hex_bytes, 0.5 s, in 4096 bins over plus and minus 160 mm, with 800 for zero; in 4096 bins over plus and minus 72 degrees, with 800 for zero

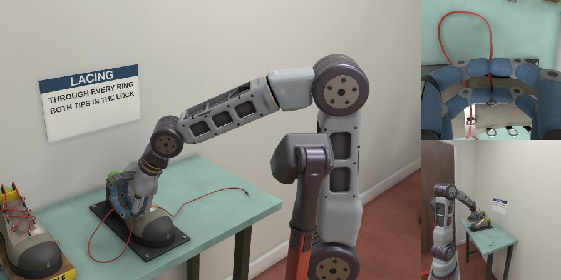R -209 598 885, -50 86 12, -60 -44 66, 0, tips 19 -7 131, 18 5 131, -18 8 129, -18 -7 129. Base. Camera 697, 1 41 91, 100 -2 0

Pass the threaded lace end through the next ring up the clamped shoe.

7DF7F97E48037C0801FFF800800800800800800800800800800800800800800800
